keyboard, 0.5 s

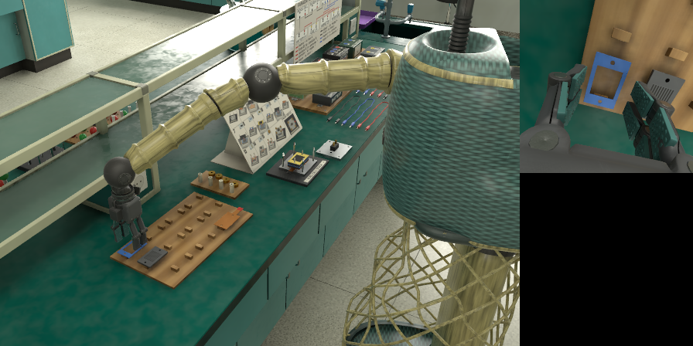R -392 1042 1290, 0 100 0, 85 -1 -53, 60. Base. Camera 1934, 0 53 85, 100 0 0

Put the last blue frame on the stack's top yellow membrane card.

> a1 f24 w1
